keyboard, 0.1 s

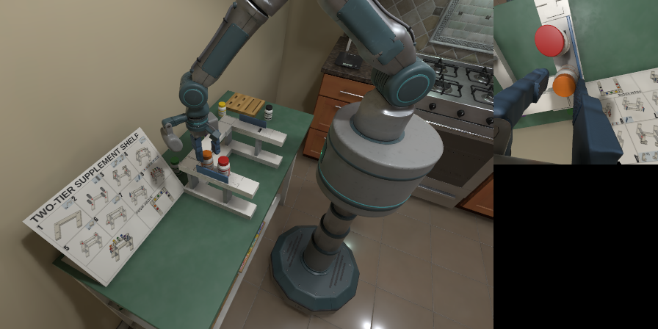R -126 615 619, 0 100 1, -82 0 -58, 45. Base. Camera 844, 3 72 69, 100 -4 0

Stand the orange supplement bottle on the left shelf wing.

> a1 r12 w2
